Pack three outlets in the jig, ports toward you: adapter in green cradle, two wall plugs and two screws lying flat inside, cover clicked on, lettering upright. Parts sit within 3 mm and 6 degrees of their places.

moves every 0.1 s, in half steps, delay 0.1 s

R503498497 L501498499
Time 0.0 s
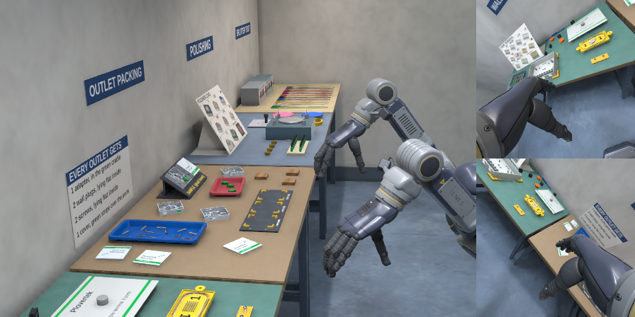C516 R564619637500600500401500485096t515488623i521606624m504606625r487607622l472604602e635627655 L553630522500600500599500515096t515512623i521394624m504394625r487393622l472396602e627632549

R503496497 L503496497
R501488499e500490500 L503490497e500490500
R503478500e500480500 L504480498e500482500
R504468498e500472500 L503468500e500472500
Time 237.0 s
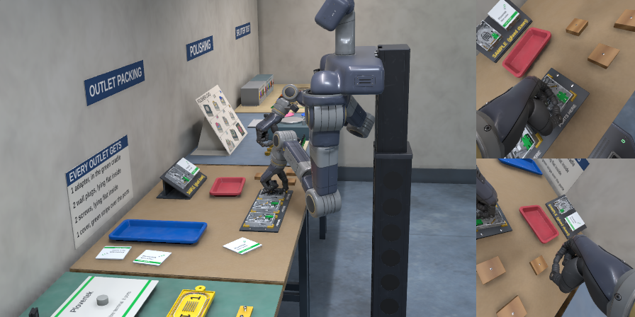C516 R521653832500600500405500469000t517539606i519551607m506543569r490541561l479540555e613631823 L529681770530595499578474443000t518464606i519448608m507455565r490457557l478459552e558659688

Lt500503500i499497500
Lt500505500i499496500
Lt500503500i499493500m500500502r500500502l500501502
Lt500499500m500501506r500500504l500501503
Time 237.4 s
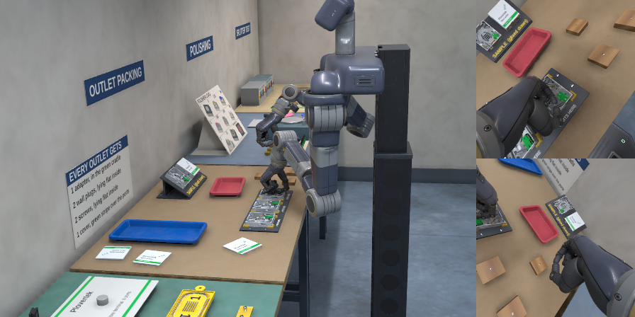C516 R521653832500600500405500469000t517539606i519551607m506543569r490541561l479540555e613631823 L530681770530595499578474443003t518468606i519445608m507455565r490457557l478459552e558659688

Lt500498500r500500504
L502484498m500499504r500502506l501502503
L502458498m500500502r500502504l501502503
L488444482501500504500m499500502r500502503l501501503
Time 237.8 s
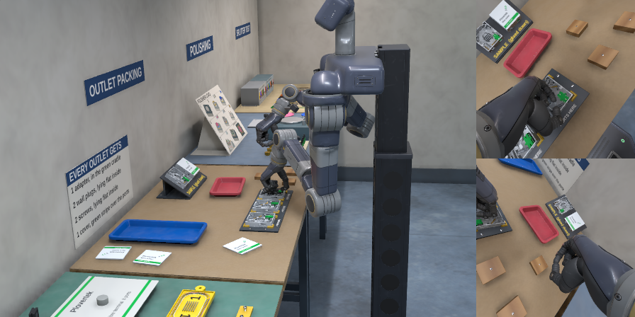C516 R521653832500600500405500469000t517539606i519551607m506543569r490541561l479540555e613631823 L530679770530595499578474443004t518466606i518440608m507455571r490459563l478461556e558659689

L468448451500500510500r500500502
L453460426501498514500m500500502l500500501
L447472413501496518500r500500501l500500501
L444480411499498518500
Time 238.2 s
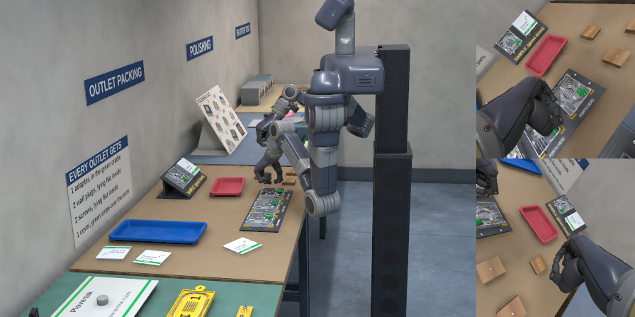C516 R521653832500600500405500469000t517539606i519551607m506543569r490541561l479540555e613631823 L521669759522597500581482444003t518466606i518439608m506456573r490459566l479462558e557659688

L442484411499498518500m500500501l500499501
L442484411500496520500
L447484414499496518500
L453486426499496516500
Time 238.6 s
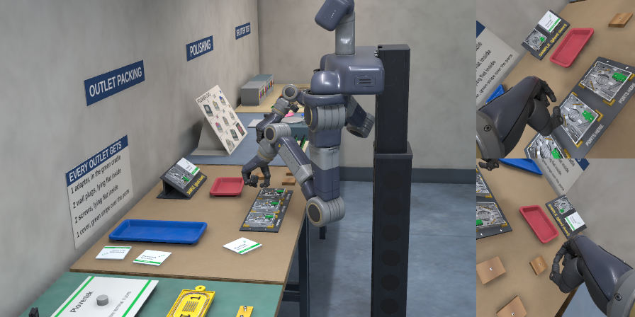C516 R521653832500600500405500469000t517539606i519551607m506543569r490541561l479540555e613631823 L506664737506600501584495446003t518466606i518439608m506456574r490460566l478461559e559661673

L465490444498498513500l501500500
L479494465500498508500
L493498485
hold
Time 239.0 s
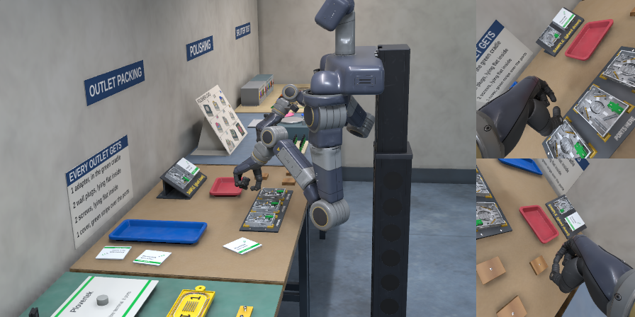C516 R521653832500600500405500469000t517539606i519551607m506543569r490541561l479540555e613631823 L501663729500600500585500447003t518466606i518439608m506456574r490460566l479461559e561661669

hold
R502494498 L502494498
R502480498e498482502 L502480498e499484504
R502464498e498466502 L502464498e500466502
R501454496e498458502 L502456498e500458502
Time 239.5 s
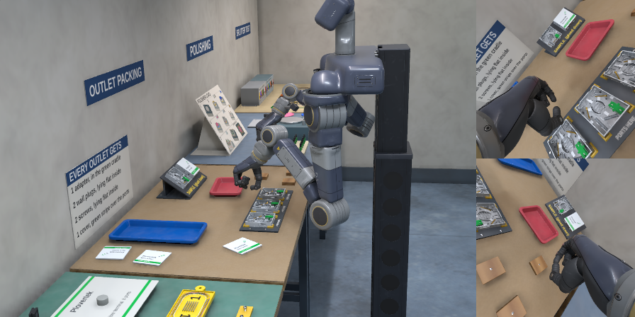C516 R521652832500600500405500469000t517539606i519551607m506543569r490541561l479540555e613629823 L501661729500600500585500447003t518466606i518439608m506456574r490460566l479461559e561660669

R501456496e498458500 L502458498e500460500
R502466498e500464498 L502468498e501460494
R502484498e500480498 L502484498e501476494
R502496498e500496498
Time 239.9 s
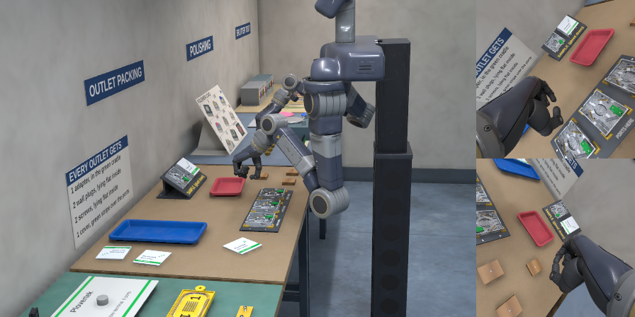C516 R521643832500600500405500469000t517539606i519551607m506543569r490541561l479540555e613620823 L501652729500600500585500447003t518466606i518439608m506456574r490460566l479461559e561651669

hold
hold
hold
Lt500501501i500499501
Lt500506507i499492509m499500508
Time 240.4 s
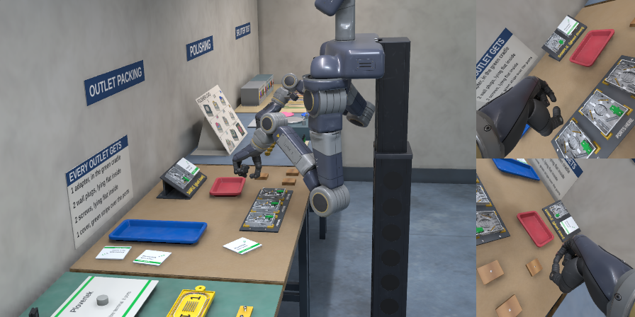C516 R521642832500600500405500469000t517539606i519551607m506543569r490541561l479540555e613620823 L501652729500600500585500447003t518466606i518439608m506456574r490460566l479461559e561650669

Lt500521517i499478517m498491530
Lt499533517i502464515m499464547
Lt499534509i506468506m500448540
Lt497526500m502450519
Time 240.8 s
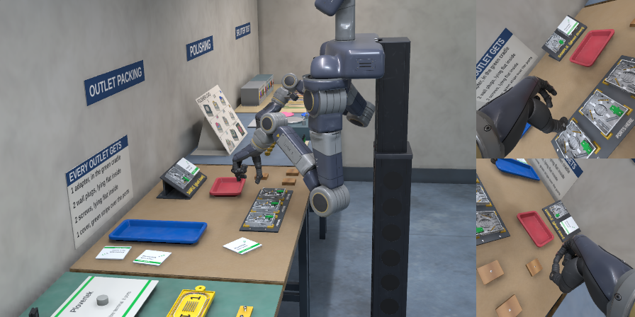C516 R521642832500600500405500469000t517539606i519551607m506543569r490541561l479540555e613620823 L501652729500600500585500447057t517493625i518407627m504436616r490460566l479461559e561650669

Li504492498m502469503
hold
hold
hold
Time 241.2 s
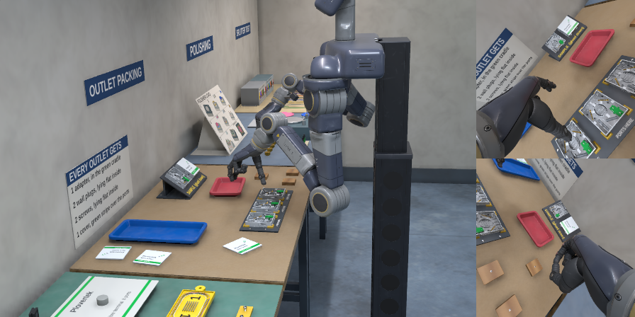C516 R521642832500600500405500469000t517539606i519551607m506543569r490541561l479540555e613620823 L501652729500600500585500447096t515512623i523395624m506394625r490460566l479461559e561650669

L498508468500504500500t500494502i500509501m500507500
L496516436500508500500t500488501i500513501m500512500
L495522409500512500500i500506500m500512500
Ri500499499 L492526394500514500500t500496500i500503500m500505500e551478415
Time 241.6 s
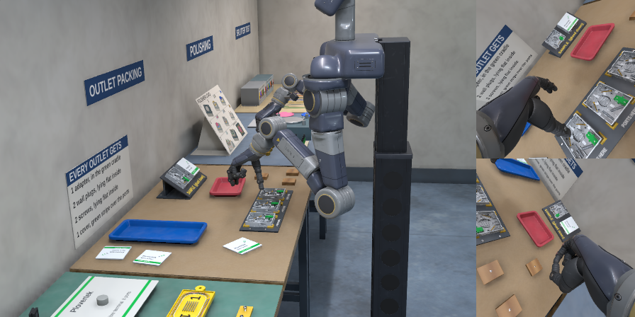C516 R521642832500600500405500469000t517539606i519551607m506543569r490541561l479540555e613620823 L500655717500600500582500443081t515502625i523406625m506405625r490460566l479461559e566649658

L491528388500514500500
L491530388500514500500t500495501i500505500m500503500r500500499l500500499
L491530388500514500500t500497500i500501500m500501500r501500500l500500501
L491530388500514500500t500497500m500502500r500500499l500501500e545476469
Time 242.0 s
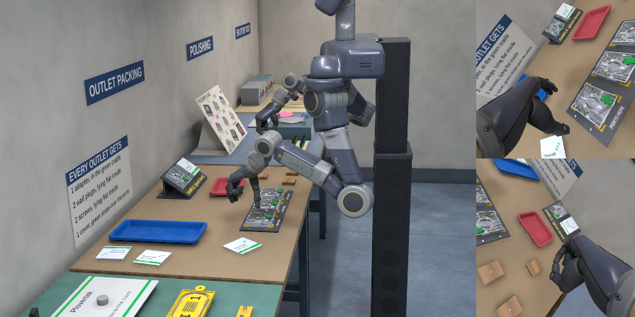C516 R521642832500600500405500469000t517539606i519551607m506543569r490541561l479540555e613620823 L497662693500600500575500434075t515499625i523409626m506408625r490460566l479461559e579642645

L491528390500514502500t500501500m500499500r500500501l500500501
L492526396500514502500t500501500
L492520418500512500500
L495514444500508500500
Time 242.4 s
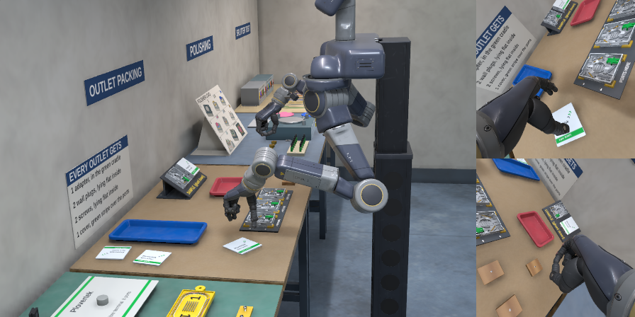C516 R521642832500600500405500469000t517539606i519551607m506543569r490541561l479540555e613620823 L495667672499600500569500428077t515499625i523407626m506407625r490460566l479461560e583639642

L499508472500504500500
hold
L502500500
hold
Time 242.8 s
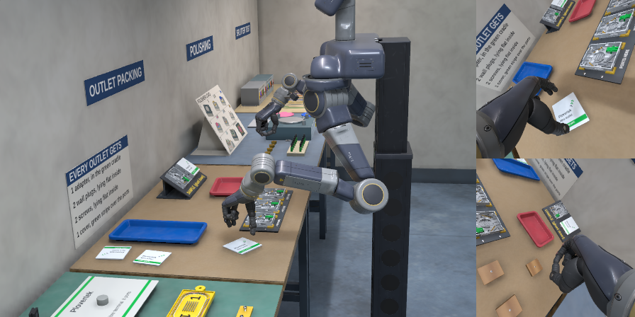C516 R521642832500600500405500469000t517539606i519551607m506543569r490541561l479540555e613620823 L495668667500600500567500426077t515499625i523407626m506407625r490460567l478461560e583639641

L502504498
L499522494500498500500
L498540490500496500500
L498544492
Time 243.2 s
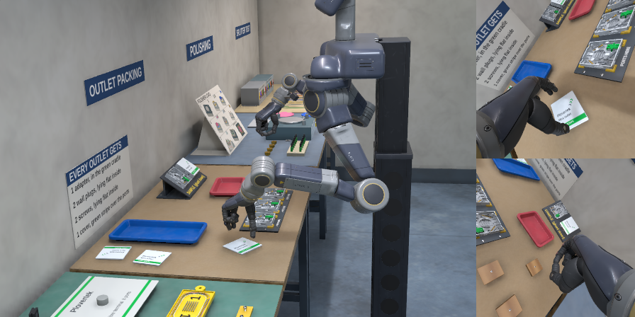C516 R521642832500600500405500469000t517539606i519551607m506543569r490541561l479540555e613620823 L494672666500600500568500427077t515499625i523407626m506407625r490460567l478461560e584639641

L499540496
L500530498
L502520498
hold
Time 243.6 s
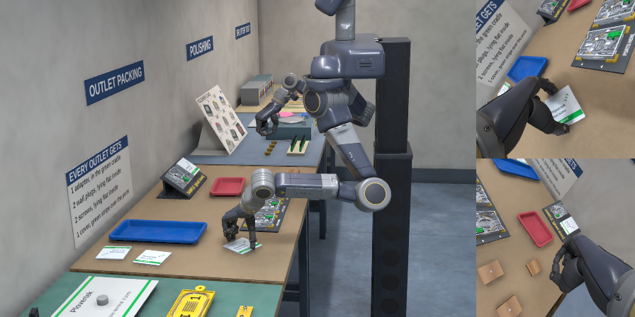C516 R521642832500600500405500469000t517539606i519551607m506543569r490541561l479540555e613620823 L494680666500600500568500427077t515499625i523407626m506407625r490460567l478461560e586639642

Ri500498499
Lt500494500i500503500m500504500r500500499l500500499
Lt500493501r500500497l500500498
Li500504500m500504500l501500497
Lt500493500i500504500m500505500r500500497
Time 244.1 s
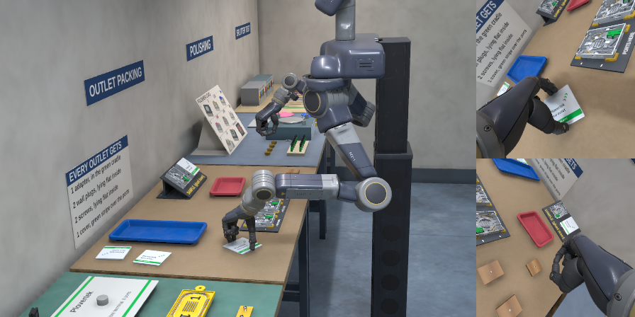C516 R521642832500600500405500469000t517539606i519551607m506543569r490541561l479540555e613620823 L494680666500600500569500427072t515496625i523409625m506409625r490460565l478461559e586639642

Lt501493500i500504500r500499498l500499498
Lt501492500m500505500r500499498l500499498
Lt501493500i500503501m500505500r500499498
Lt501492500
L502500500t501491499i500503500m500506499r500500498l500500499
L500494500t501489500i500504500
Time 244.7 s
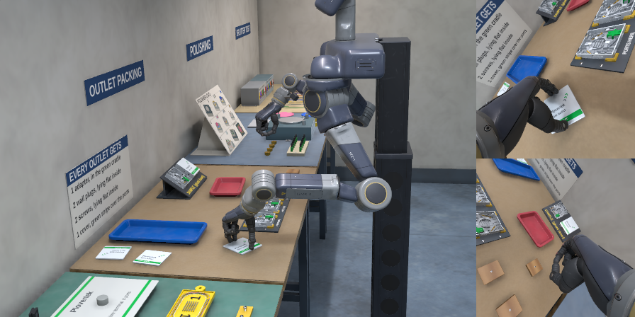C516 R521642832500600500405500469000t517539606i519551607m506543569r490541561l479540555e613620823 L494680666500600500568500427066t515492625i523413626m506410625r490459561l479460555e586639642

L500482500t501488500m500508499r500499499l500500499
L500472500t501487500i500505500r499499499l500500499
L502460498t501485499i499506500m500509499
L502448500t501484499r500500499l500499499e486502492
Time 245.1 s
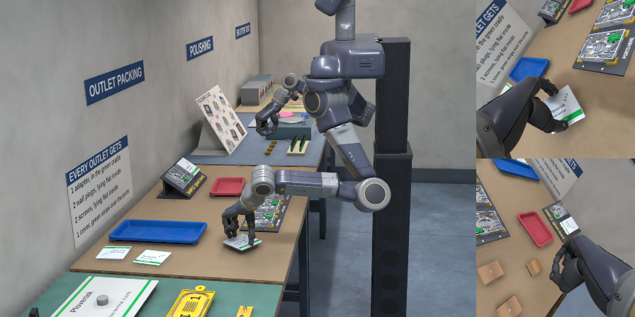C516 R521642832500600500405500469000t517539606i519551607m506543569r490541561l479540555e613620823 L494674666500600500569500427066t515492625i524413626m507410625r490458559l478460554e585639642

L502454500
Lt501482499i499508500m499510499r500499499l501499499
Lt501480499m499511499r500499498l501500499
L500500500
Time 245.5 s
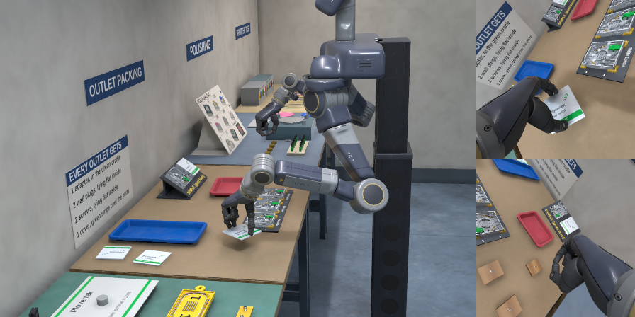C516 R521642832500600500405500469000t517539606i519551607m506543569r490541561l479540555e613620823 L494668666500600500569500427066t515492625i523413626m506410625r490457558l479459553e583639641

Lt502478498i500509500m500512499l500500499
Lt502477497i500510499m500513498
L507500513500494500500
L516500542500482500500
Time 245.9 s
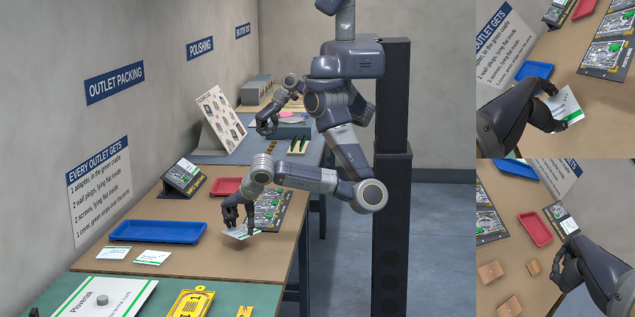C516 R521642832500600500405500469000t517539606i519551607m506543569r490541561l479540555e613620823 L494668666500600500569500428065t514492625i523413626m506410625r490457557l478459552e583639641

L525498568498472500500e540480496
L533498589498464500500e539476490
L538498601500460500500e528486499
L538498603502460500500
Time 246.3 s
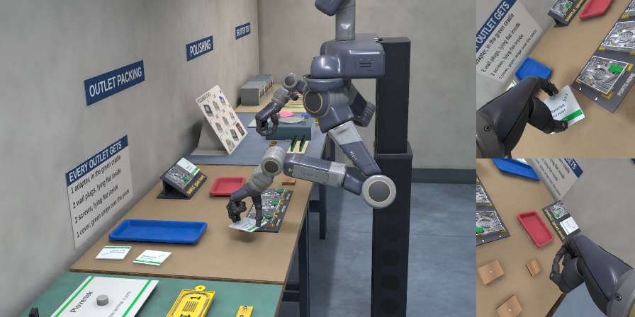C516 R521642832500600500405500469000t517539606i519551607m506543569r490541561l479540555e613620823 L500668682500600499584499445066t514492625i523413625m506410625r490457557l478459552e590636641

L536498601502462500500
L536500601502460500500
L532504592502464500500i499510500r500499499l500499499
L519522557500478502500
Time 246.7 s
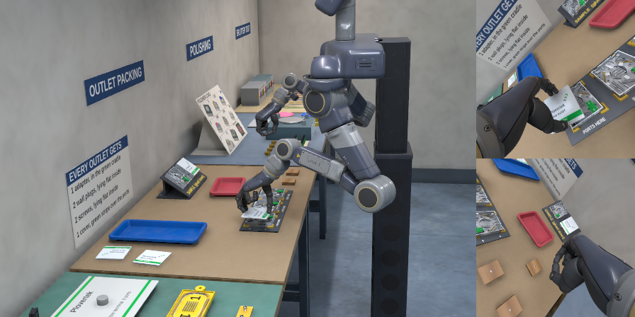C516 R521642832500600500405500469000t517539606i519551607m506543569r490541561l479540555e613620823 L508668705500600500596500472066t514492625i523413625m506410625r490457557l478459552e588639644

L510534522500490500500
L505524505
hold
L502500498
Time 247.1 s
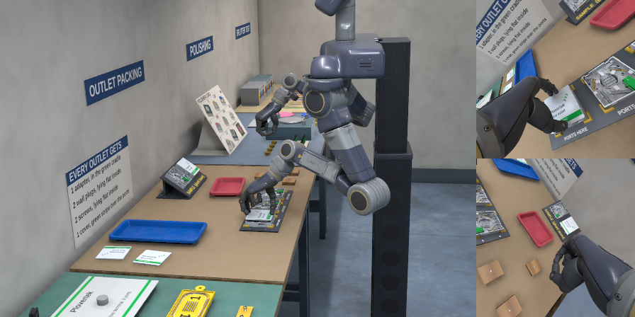C516 R521642832500600500405500469000t517539606i519551607m506543569r490541561l479540555e613620823 L509673710500600500598500480066t514492625i523413626m506410625r490457556l478458551e585641646

hold
hold
L501504496500498500500
L501508494
L499508496
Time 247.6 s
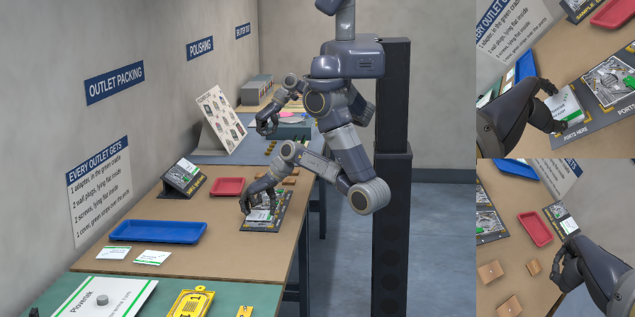C516 R521642832500600500405500469000t517539606i519551607m506543569r490541561l479540555e613620823 L510674710500600500598500480066t514492625i523413626m506410625r490457556l478458551e585641646

R502498498 L500506498
hold
hold
hold
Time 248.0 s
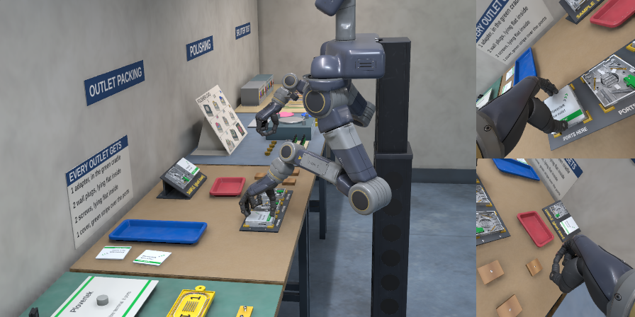C516 R521642832500600500405500469000t517539606i519551607m506543569r490541561l479540555e613620823 L509675710500600500598500480066t515492625i523413626m506410625r490457556l478458551e585640646

hold
L502510498
L502516498
L501520496
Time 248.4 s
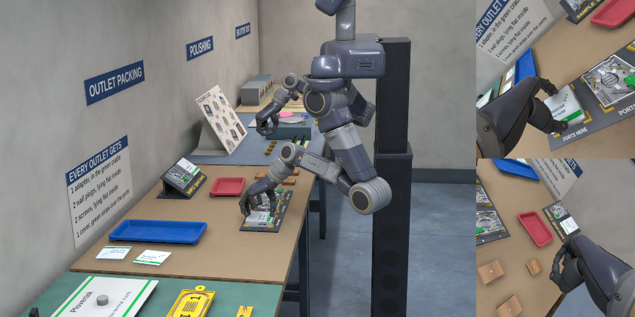C516 R521642832499600500405500469000t517539606i519551607m506543569r490541561l479540555e613620823 L509675710499600500598501480066t514493625i523414626m506411625r490457556l478458551e585640646

L501526496
L501530496
L503534495
hold
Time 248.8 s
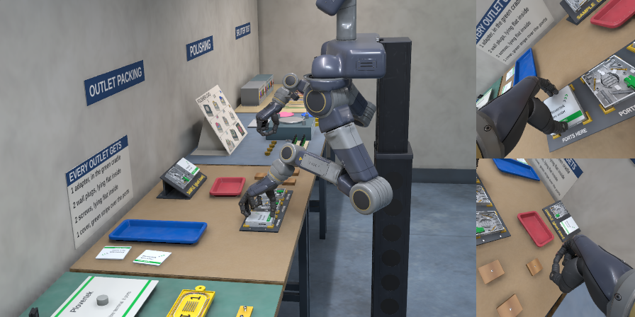C516 R522642832499600500405499469000t517539606i519551607m506543569r490541561l479540555e613620823 L509675710499600501598501481066t514494625i523415626m506412624r490457556l478458551e585640646

hold
L503526493
L503518493
L503510495498500498500
L503504495
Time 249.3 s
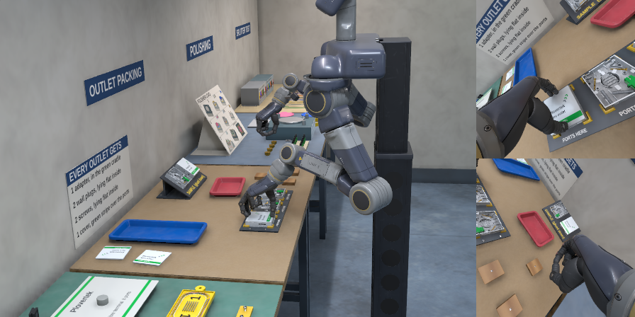C516 R521642832499600500405500469000t517539606i519551607m506543569r490541561l479540555e613620823 L509675710499600500598501481066t514494625i523415626m506412624r490457556l478458551e586640646

L503502495
hold
hold
Lt502478498i500508500m499511499r500501500l501501500
Lt501489500i500502500m500505500r500501502l501502503
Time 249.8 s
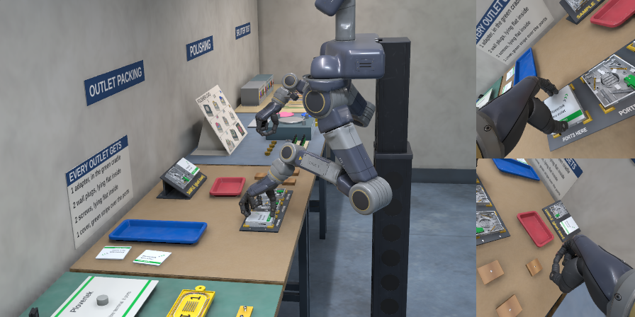C516 R521642832500600500405500469000t517539606i519551607m506543569r490541561l479540555e613620823 L509675710499600500598501480066t514493625i523414626m507411625r490457556l478458551e586640646

Lt501501500i500496500m500499500r500501505l501502506
Lt500506500i500493500m500496501r500502506l501502507
Lt500507499i500493499m499496500r500501504l500501505
Lt500508499i500494499m499496500
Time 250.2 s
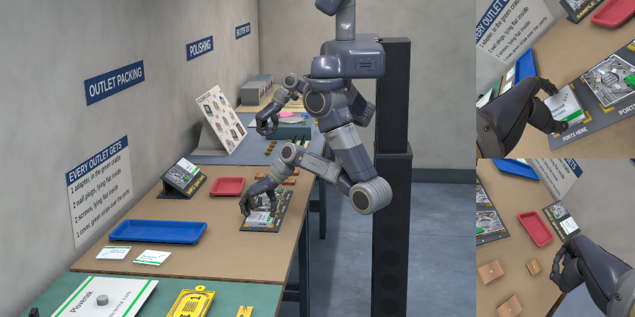C516 R521642832500600500405500469000t517539606i519551607m506543569r490541561l479540555e613620823 L509675710499600500598501481071t515495625i523409626m507409625r490459562l479461557e586640646

Lm500499500r500500502l500500502
Lt500505500i500500501l500500501
L497486496i500501500r500500502
L489460494t500499500i500502500m500501500
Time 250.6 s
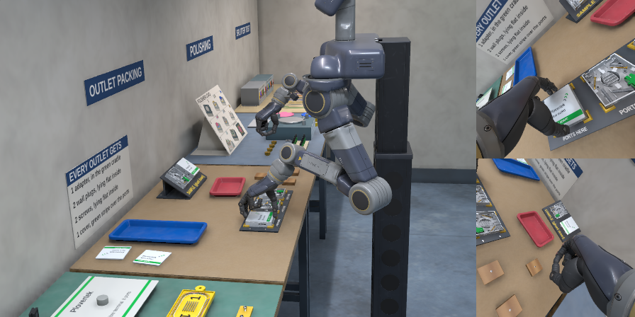C516 R521642832500600500405500469000t517539606i519551607m506543569r490541561l479540555e613620823 L509676710500600500598500481081t515502624i523405625m506406625r490459564l479461560e586640646

L460456481t500497500r500501501
L420478464500498500500t500497500r500501501
L393494453500496500500
L385498451
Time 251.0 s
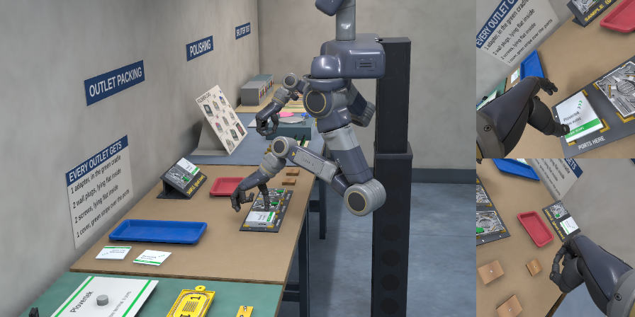C516 R521642832500600500405500469000t517539606i519551607m506543569r490541561l479540555e613620823 L497669705500600500598500482078t515500624i523407625m506407625r490460566l479461560e579646656

L387500451500498500500
L387500451500496502500
L387498451500496502500
L388498448
